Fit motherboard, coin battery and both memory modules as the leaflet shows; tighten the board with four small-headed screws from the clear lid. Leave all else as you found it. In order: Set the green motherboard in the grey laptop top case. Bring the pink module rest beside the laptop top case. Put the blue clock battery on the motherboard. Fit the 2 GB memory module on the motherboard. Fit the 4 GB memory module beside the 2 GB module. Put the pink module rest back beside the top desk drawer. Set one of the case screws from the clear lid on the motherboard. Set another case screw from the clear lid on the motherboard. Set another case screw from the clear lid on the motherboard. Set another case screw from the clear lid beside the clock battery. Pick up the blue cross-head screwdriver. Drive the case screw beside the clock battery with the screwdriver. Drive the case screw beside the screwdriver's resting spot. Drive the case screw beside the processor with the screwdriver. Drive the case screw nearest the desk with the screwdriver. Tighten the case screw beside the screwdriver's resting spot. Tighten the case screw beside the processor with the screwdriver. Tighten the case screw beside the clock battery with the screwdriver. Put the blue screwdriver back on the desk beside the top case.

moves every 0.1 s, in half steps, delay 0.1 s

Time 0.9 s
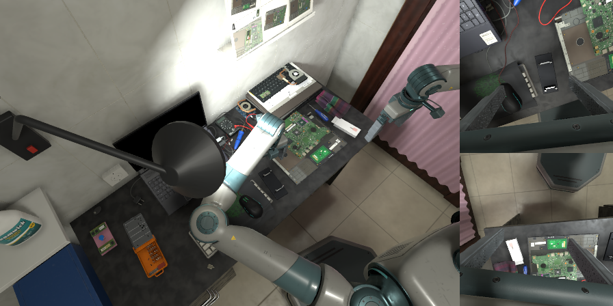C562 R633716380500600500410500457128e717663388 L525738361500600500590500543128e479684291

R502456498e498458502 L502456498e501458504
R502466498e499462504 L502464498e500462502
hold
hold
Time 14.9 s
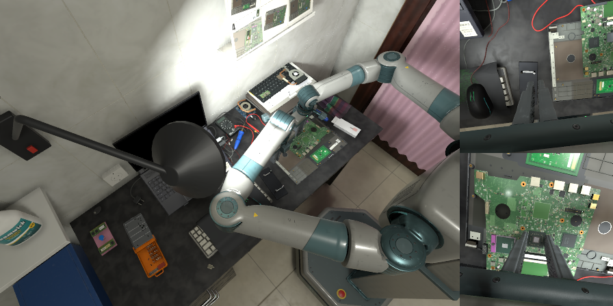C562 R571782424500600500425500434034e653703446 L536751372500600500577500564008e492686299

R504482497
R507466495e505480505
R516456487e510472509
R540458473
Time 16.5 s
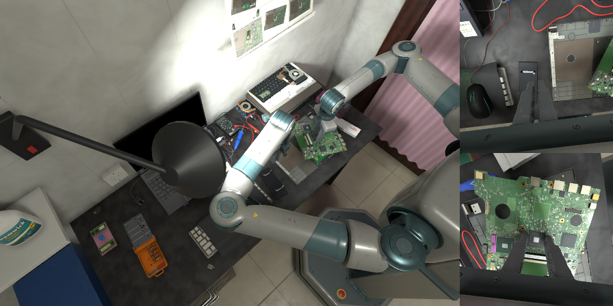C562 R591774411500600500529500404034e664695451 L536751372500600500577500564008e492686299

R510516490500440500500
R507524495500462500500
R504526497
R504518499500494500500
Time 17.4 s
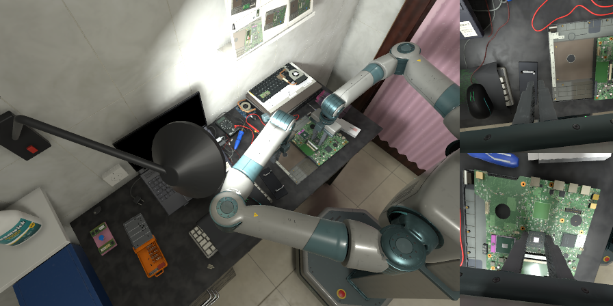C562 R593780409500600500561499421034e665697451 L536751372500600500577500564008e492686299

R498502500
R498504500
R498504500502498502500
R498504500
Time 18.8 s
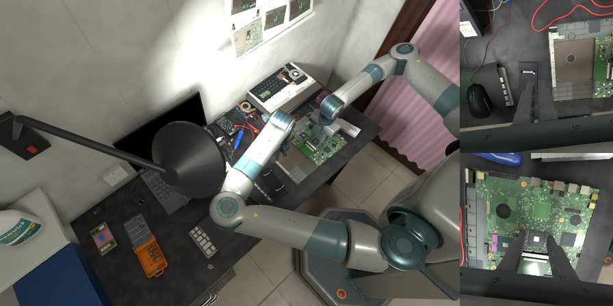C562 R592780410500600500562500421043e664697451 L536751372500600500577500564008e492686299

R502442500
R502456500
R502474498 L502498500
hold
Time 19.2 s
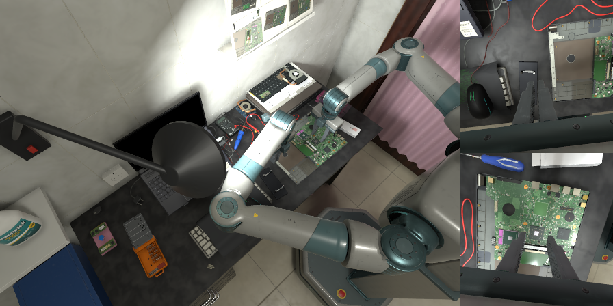C562 R592770410500600500562501421043e665692451 L536751372500600500577500564008e492686299

hold
hold
B500501500
B500508500
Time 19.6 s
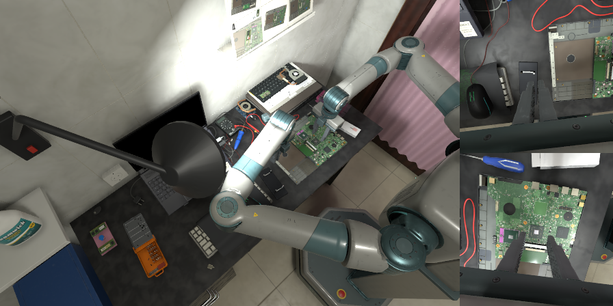C562 R592769410500600500562500421043e665691452 L536751372500600500577500564008e492686299

B500520500
B500535500
B499547500
B499556500
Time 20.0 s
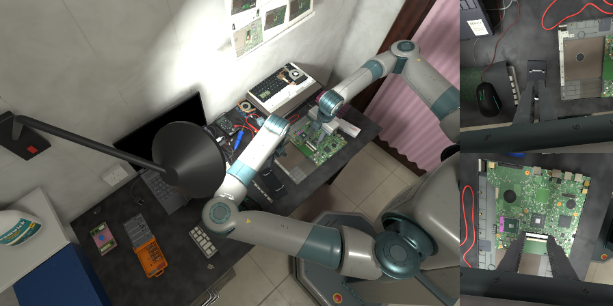C562 R584769403499600500562500421043e658691446 L528751366499600499577501564008e486686294

B500560500
B500559500
B499554500
B499546500
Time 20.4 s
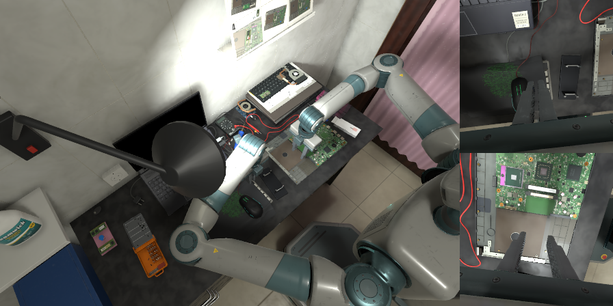C562 R564769386500600500562500421043e639691430 L508751348500600500577500564008e467686278

B500535500
B500522500
hold
hold
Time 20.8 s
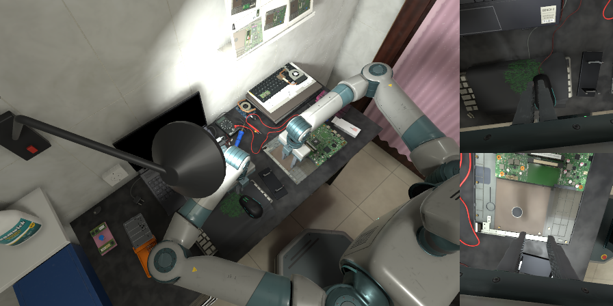C562 R553769377500600501562500421043e627691420 L497751340500600500577500564008e455686268

hold
hold
L497500494502498500500
hold
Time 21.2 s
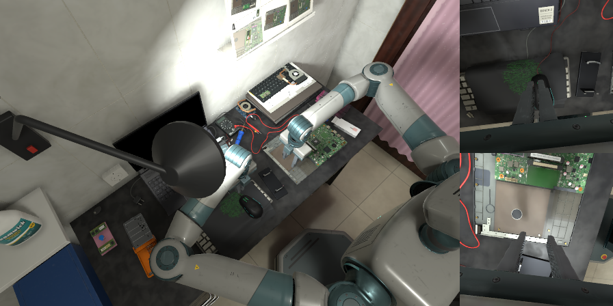C562 R554769378500600500562500421043e627691420 L499751340500600500577500564008e455686268

hold
hold
R515496507 L488498490502500502504
R531492517 L467496475503500504521
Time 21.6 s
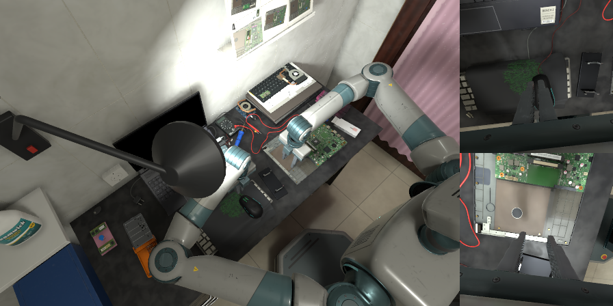C562 R554769378500600500562500421043e627691420 L498751340500600501577500564011e454686267

R556484533 L437496452507500505500
R579478545500500500496 L414494434509500507518
R597474554 L393494421510500509500
R604472559500498500500 L384492414510500510517
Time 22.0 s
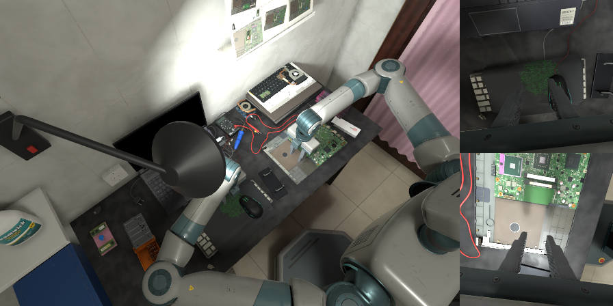C562 R564766384500600500562501421039e638689422 L486751331497600505577499564047e452686255

R606474563 L380492413510502510500e500496358
R608474565500498498496 L380494413512502510517e509492361
R608472563 L380494413512500510500e515492365
R608472563500500498496e628482480 L380494413512500512519e524496368
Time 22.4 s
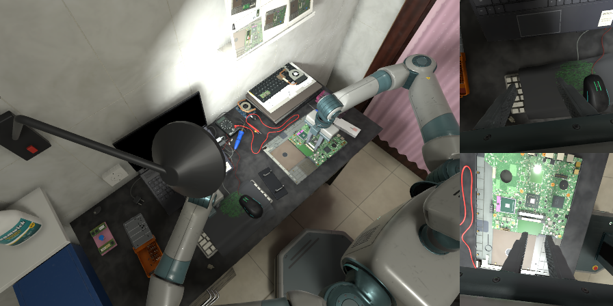C562 R584762396500600500563500422035e661686422 L464750316491599512577499563081e451686228

R606472563500500500500e623480471 L380492417512500512500
R606472563e618480466 L379492421512500512500
R604476561 L377498436512500512500
R597476558500498498500 L374500453512500512500
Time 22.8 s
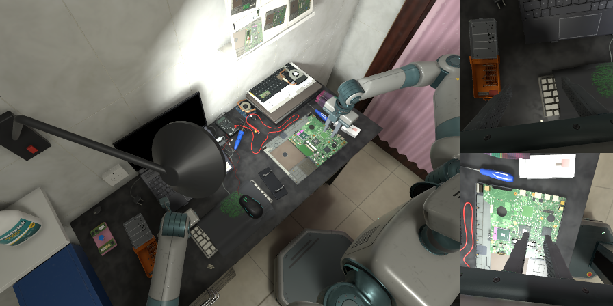C562 R603757407499600500563500422031e685683417 L442749301485597519578499563100e456685205

R577480546 L375504467512500512500
R554486531 L374508475512500512500
R529492517 L373508481515498514500
L371508484515498514500
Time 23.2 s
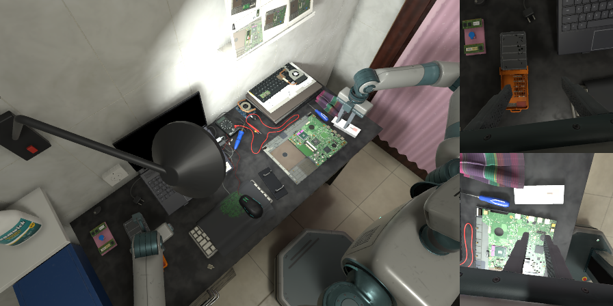C562 R615754415500600499563500423031e700682411 L419750295479594527578500563100e460685196

L371506484515498514500
L373506483515500514500
L373508483515500514500
L373506483515500514500
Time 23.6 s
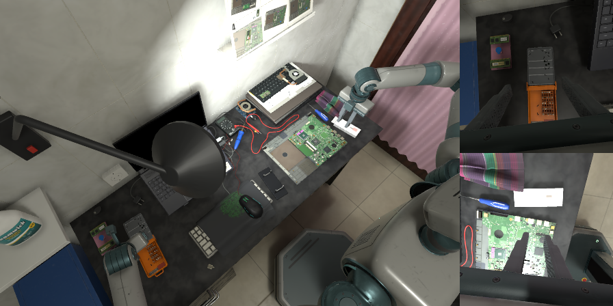C562 R616754416500600500563500423031e701682410 L396752292472589535578500563100e460687196

L378506484515498514500e487508531
L386504487514498512500
L411502491512498510500
L438500494507500507500
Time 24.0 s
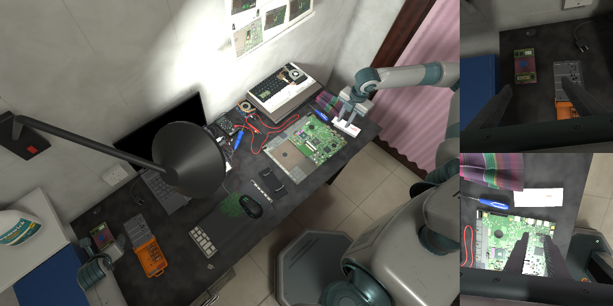C562 R616754416500600500563500423031e701682410 L374753289466584542577500563100e458688200

L469500499505500505500
L488498500
hold
hold
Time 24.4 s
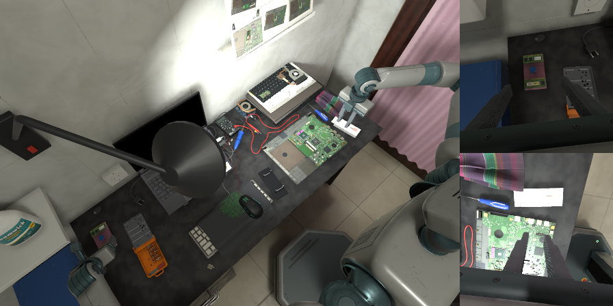C562 R616753416500600500563500423031e701682410 L368754288464582545578500563100e457690203

hold
L495510509502500502500
L485524519505502503494
L470548536509502507500
L454566549512504510494
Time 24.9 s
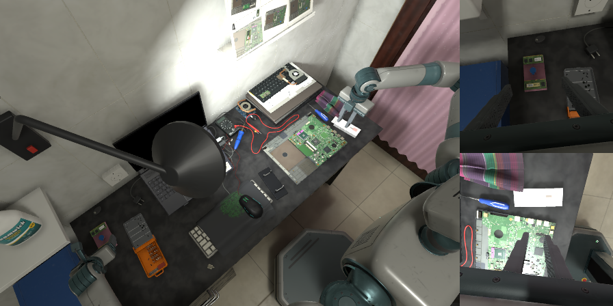C562 R616753416500600500563500423031e701682410 L367755290463581546578500563094e457691205

L445582556514504512500
L443584558515504514500
L454572549512502512500
L466552536510502510500
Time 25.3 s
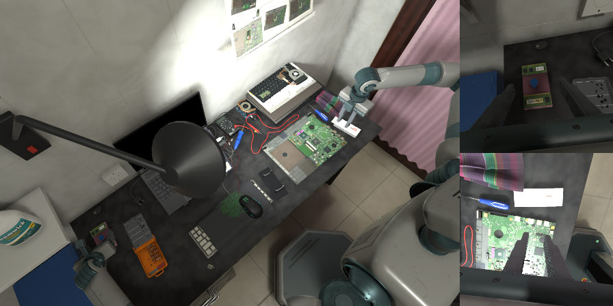C562 R616754416500600500563500423031e701682410 L357769299460575553580499560088e454701218

L481526519
L493510507
hold
hold
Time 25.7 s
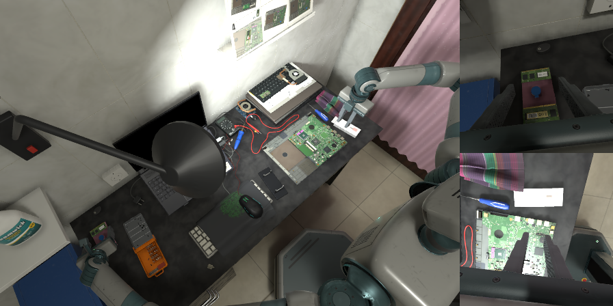C562 R616754416500600500563500423031e701682410 L353777304458571557580500560088e454708227

hold
L502504500500498500496
L502512500502498500492
L504522497
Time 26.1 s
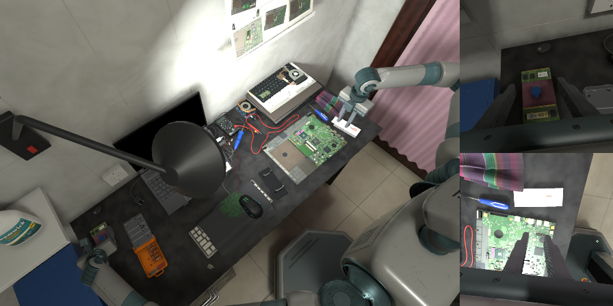C562 R616754416500600500563500423031e701682410 L352777304457571556580500560080e454708227

L504524497
L502518498500500500500
L502510500
hold
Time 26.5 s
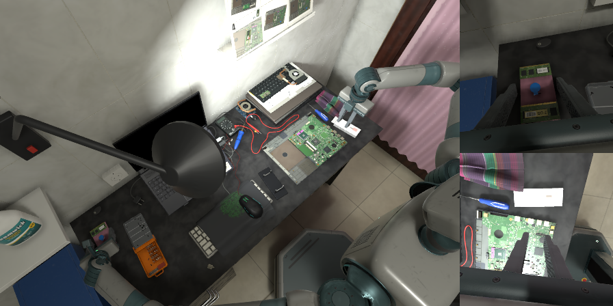C562 R616753416500600500563500423031e701682410 L352781304457570557580500560080e455711229

hold
hold
hold
L502498500500500500460
L502498500500500500460
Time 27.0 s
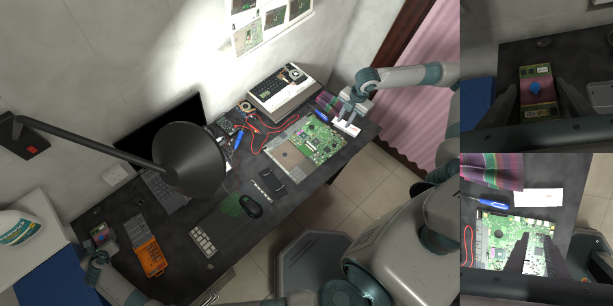C562 R616754416500600500563500423031e701682410 L352782304457570557580500560075e455711229

L504498499500500500490
L504498499500500500490
L504498499500500500490
hold
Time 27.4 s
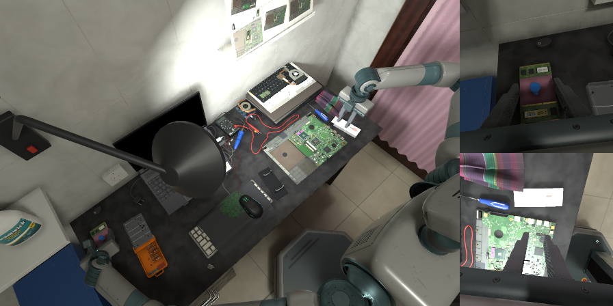C562 R616754416500600500563500423031e701682410 L352782304457570557580500560069e455711229

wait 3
L502492500
L502486500
L502472500
L502460500e493476495
L502458500e493474495
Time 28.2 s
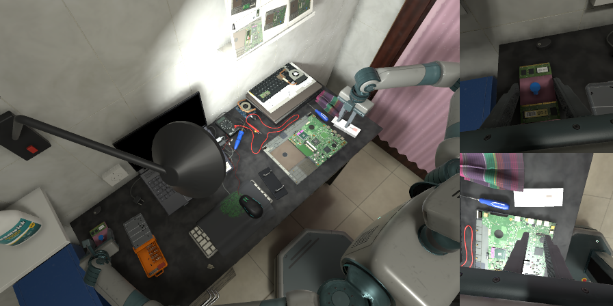C562 R616754416500600500563500423031e701682410 L352780304457571556580500560069e455710228

L502464498
L504478499
hold
hold
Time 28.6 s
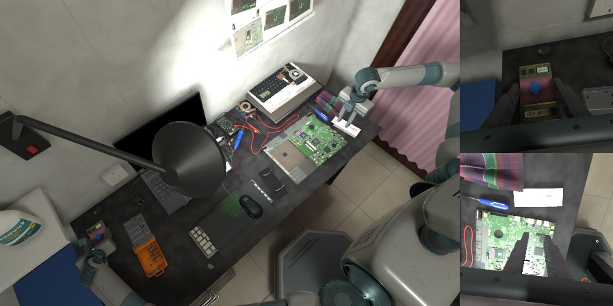C562 R616754416500600500563500423031e701682410 L352774304457571556580500560069e454706226

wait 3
L502494498
hold
hold
L504496499
